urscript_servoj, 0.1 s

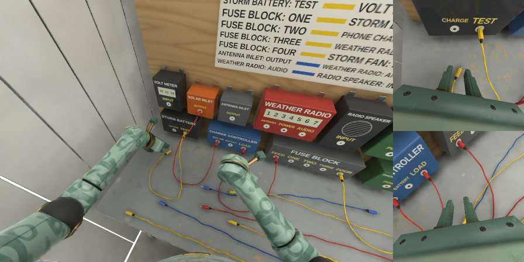R joints 10 8 -34 109 22 -131 124, 406 -193 915, 38 -44 -82, -76 -65 0, 23. L joints 32 18 -31 72 56 -67 2, 578 156 877, 47 -33 -82, -58 -81 0, 26. Torso joints 441. Base. Head 0 47. Camera 115 0 1477, 68 0 -74, 0 -100 0
servoj([0.1759, 0.1378, -0.5997, 1.8947, 0.3900, -2.2917, 2.1663]) # right
rq_move(201) # right
servoj([0.5638, 0.3061, -0.5442, 1.2581, 0.9757, -1.1619, 0.0347]) # left
rq_move(194) # left
set_torso([0.441])
set_base([0.000, 0.000, 0.0000])
set_head([-0.0003, 0.8262])

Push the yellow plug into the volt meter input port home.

servoj([0.5652, 0.2995, -0.5468, 1.2390, 0.9705, -1.1458, 0.0235]) # left
set_base([0.000, 0.000, -0.0001])
